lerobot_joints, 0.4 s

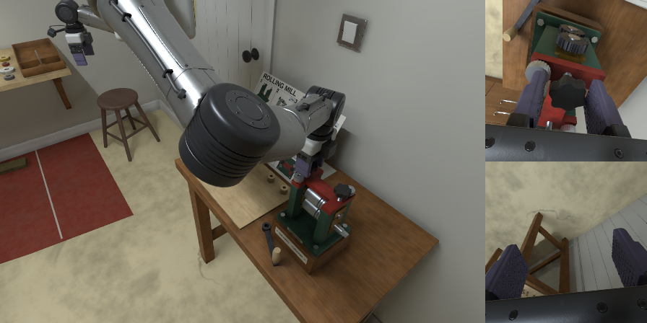R joints 2 30 4 111 32 -112 7, 392 -400 289, 0 0 -100, 0 -100 0, 94. L joints -50 59 -101 108 -63 -74 75, -347 315 270, 0 -1 -100, -81 -59 0, 46. Torso joints 598. Base. Camera -116 827 767, -9 -73 -67, -99 11 0
{"right_j1.pos": 1.7, "right_j2.pos": 29.9, "right_j3.pos": 4.3, "right_j4.pos": 111.2, "right_j5.pos": 32.3, "right_j6.pos": -112.1, "right_j7.pos": 7.4, "right_grip.pos": 100, "left_j1.pos": -49.8, "left_j2.pos": 58.7, "left_j3.pos": -100.6, "left_j4.pos": 107.7, "left_j5.pos": -63.1, "left_j6.pos": -73.5, "left_j7.pos": 75.2, "left_grip.pos": 49, "t1.pos": 598.0, "forward.pos": 0.0, "left.pos": 0.0, "turn_left.pos": 0.0}

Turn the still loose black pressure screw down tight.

{"right_j1.pos": 1.7, "right_j2.pos": 29.9, "right_j3.pos": 4.3, "right_j4.pos": 111.2, "right_j5.pos": 32.3, "right_j6.pos": -112.1, "right_j7.pos": 7.4, "right_grip.pos": 100, "left_j1.pos": -49.9, "left_j2.pos": 58.8, "left_j3.pos": -100.5, "left_j4.pos": 107.7, "left_j5.pos": -63.1, "left_j6.pos": -73.3, "left_j7.pos": 75.5, "left_grip.pos": 6, "t1.pos": 597.9, "forward.pos": 0.1, "left.pos": 0.0, "turn_left.pos": 0.0}
